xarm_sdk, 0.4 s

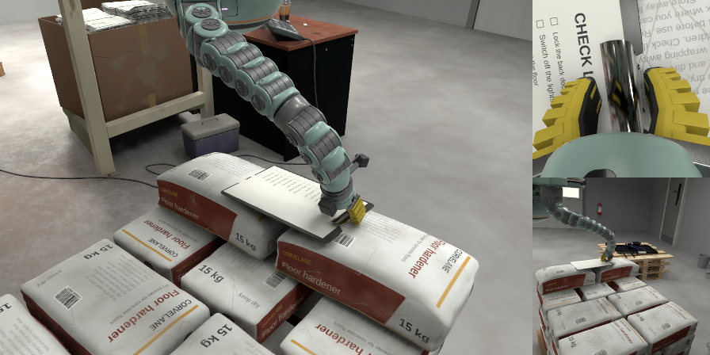R 433 379 812, -40 23 -89, 49 87 0, 42. Camera 1286 340 1412, -84 -14 -52, -17 99 0
arm.set_servo_cartesian([433.1, 379.3, 812.1, 180.0, -27.7, 150.5])
arm.set_gripper_position(407)

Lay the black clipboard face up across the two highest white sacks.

arm.set_servo_cartesian([437.4, 377.0, 836.8, 180.0, -27.7, 150.6])
arm.set_gripper_position(848)
